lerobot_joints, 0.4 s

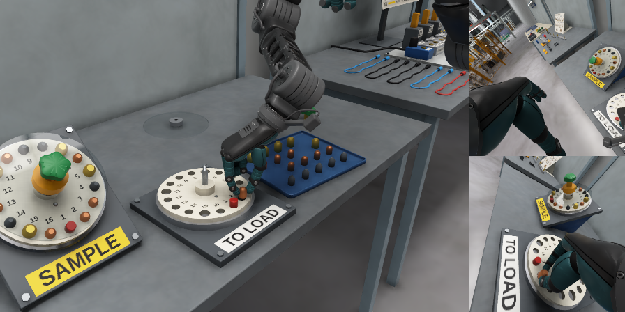R joints 19 11 -52 81 -15 -81 86, 504 -87 63, -1 0 -100, 83 -56 0, 3, tips 15 33 124, 16 59 125, 6 45 64, -10 42 56. L joints 27 -7 -20 122 -11 -115 15, 499 94 436, 0 0 -100, -100 0 0, 96, tips 15 12 123, 21 -106 124, 4 -106 125, -13 -107 122. Torso joints 562. Base. Camera 1038 378 507, -65 -60 -47, -68 73 1
{"right_j1.pos": 19.3, "right_j2.pos": 10.9, "right_j3.pos": -51.6, "right_j4.pos": 80.8, "right_j5.pos": -15.2, "right_j6.pos": -81.3, "right_j7.pos": 85.8, "right_grip.pos": 4, "right_thumb_x.pos": 15.1, "right_thumb_y.pos": 33.2, "right_thumb_z.pos": 124.3, "right_index_x.pos": 16.4, "right_index_y.pos": 58.7, "right_index_z.pos": 125.3, "right_middle_x.pos": 6.5, "right_middle_y.pos": 44.6, "right_middle_z.pos": 63.6, "right_ring_x.pos": -10.3, "right_ring_y.pos": 42.5, "right_ring_z.pos": 55.5, "left_j1.pos": 27.0, "left_j2.pos": -7.0, "left_j3.pos": -20.4, "left_j4.pos": 122.2, "left_j5.pos": -10.9, "left_j6.pos": -114.8, "left_j7.pos": 14.6, "left_grip.pos": 100, "left_thumb_x.pos": 15.1, "left_thumb_y.pos": 12.0, "left_thumb_z.pos": 123.1, "left_index_x.pos": 21.1, "left_index_y.pos": -105.7, "left_index_z.pos": 124.2, "left_middle_x.pos": 4.0, "left_middle_y.pos": -106.2, "left_middle_z.pos": 125.3, "left_ring_x.pos": -12.5, "left_ring_y.pos": -106.9, "left_ring_z.pos": 121.5, "t1.pos": 561.9, "forward.pos": 0.0, "left.pos": 0.0, "turn_left.pos": 0.0}

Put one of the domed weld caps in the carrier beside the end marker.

{"right_j1.pos": 19.2, "right_j2.pos": 10.7, "right_j3.pos": -51.6, "right_j4.pos": 79.9, "right_j5.pos": -15.4, "right_j6.pos": -80.5, "right_j7.pos": 86.1, "right_grip.pos": 0, "right_thumb_x.pos": 16.0, "right_thumb_y.pos": 44.4, "right_thumb_z.pos": 120.2, "right_index_x.pos": 17.9, "right_index_y.pos": 47.6, "right_index_z.pos": 121.3, "right_middle_x.pos": 6.4, "right_middle_y.pos": 44.6, "right_middle_z.pos": 63.4, "right_ring_x.pos": -10.3, "right_ring_y.pos": 42.5, "right_ring_z.pos": 55.5, "left_j1.pos": 27.0, "left_j2.pos": -7.0, "left_j3.pos": -20.4, "left_j4.pos": 122.2, "left_j5.pos": -10.9, "left_j6.pos": -114.8, "left_j7.pos": 14.6, "left_grip.pos": 100, "left_thumb_x.pos": 15.1, "left_thumb_y.pos": 12.0, "left_thumb_z.pos": 123.1, "left_index_x.pos": 21.1, "left_index_y.pos": -105.7, "left_index_z.pos": 124.2, "left_middle_x.pos": 4.0, "left_middle_y.pos": -106.2, "left_middle_z.pos": 125.3, "left_ring_x.pos": -12.5, "left_ring_y.pos": -106.9, "left_ring_z.pos": 121.5, "t1.pos": 561.9, "forward.pos": -0.1, "left.pos": 0.0, "turn_left.pos": 0.0}
